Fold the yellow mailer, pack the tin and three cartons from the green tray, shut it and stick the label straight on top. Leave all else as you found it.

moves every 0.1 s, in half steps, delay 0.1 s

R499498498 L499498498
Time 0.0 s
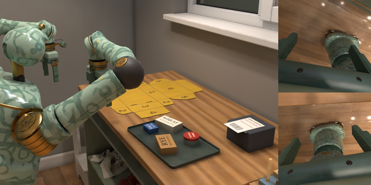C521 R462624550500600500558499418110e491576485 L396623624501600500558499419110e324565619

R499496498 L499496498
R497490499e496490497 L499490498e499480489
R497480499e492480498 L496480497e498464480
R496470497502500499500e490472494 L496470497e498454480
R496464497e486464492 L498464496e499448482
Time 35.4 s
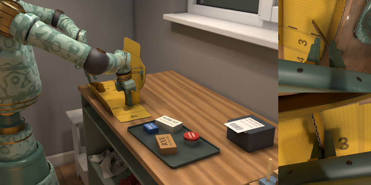C521 R485653606514599506542500409003e461581535 L442632648523597499411520459011e385566708

L543498609460504497500
L549500610461504496495
R501520497 L564514600471502497500
L578532585479502500500
L586546565487504500500
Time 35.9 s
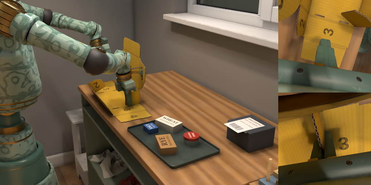C521 R486653606514599506542500409003e461581535 L456634676523591467410507456000e376569712

L583554544493504499500
L567550502498500496500
L546540468502498495500
L518522465508494489500
L491508480512490484500
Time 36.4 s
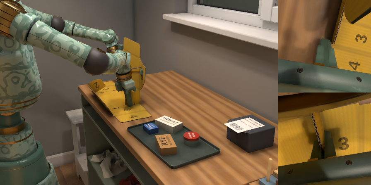C521 R486653606514599506542500409003e461580535 L472645680526589461410507456000e388576701

L477504487512490480500e447496540
L476502486512490480500
L478500480512490480500
L480500477512488480500
L481500474510488481500
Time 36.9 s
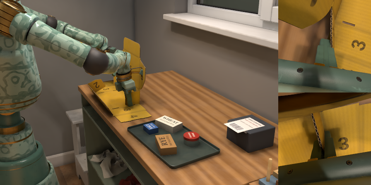C521 R486653606514599506542500409003e461580535 L467646676546586476419529449000e375575709

L483500468512490480500
L489498447516492484500
L498496426519492489500
L514494422516494491500
L527494428511496494500
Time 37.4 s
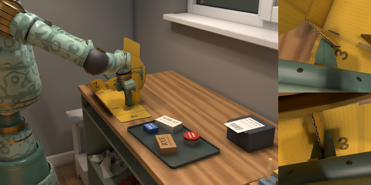C521 R486653606514599506542500409003e461580535 L463645661560580492429548448000e374584705

L534498454506496494500
L539500479505496493500
L539502497503498494500
L534500504
L522500506501500497500
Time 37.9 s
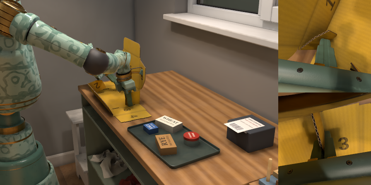C521 R486653606514599506542500409003e461580535 L472644653564577498433554449000e381587698

L505496502502498499510
L477474499500488504507
L454450495498474508510
L451450497485452506500e488510502
L457460505472432499514e484524491
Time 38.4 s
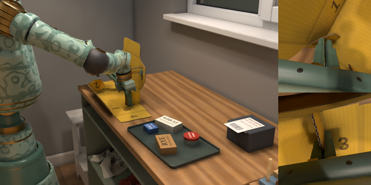C521 R486653606514599506542500409003e461580535 L467637653562578505440552439012e379588698

L465474508463424495500e479536482
L469486506460424490511e475542475
L473498505458426486500
L478504505459428484511
L478510505458428482500
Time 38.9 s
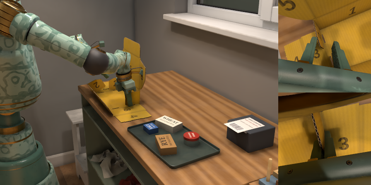C521 R486653606514599506542500409003e461580535 L458632654560578520502524403043e372599692

L482512505461434483500
L490510503476460490500
L498504501
L503500501499498498500
L503500501
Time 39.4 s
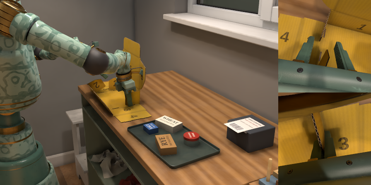C521 R486653606514599506542500409003e461580535 L454633655559577526540500409044e367606685

hold
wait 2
L504502500
hold
hold
L503500501
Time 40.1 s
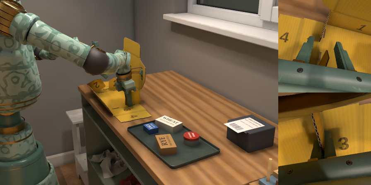C521 R486653606514599506542500409003e461580535 L454633655559576526540500409044e367606685

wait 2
L503536501e498498505
L504572500e494500506
L505580502
L506568503
L512542505
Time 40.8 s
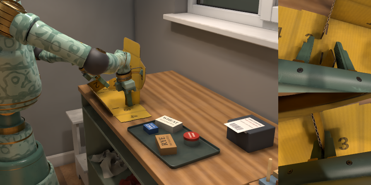C521 R486653606514599506542500409003e461580535 L455649655559576526541500409044e366607686

L517518507500500500496
L519516510501500502500
L520516512500500500488
R499510498 L518516513502500499500
R500500500 L516518512504500498471
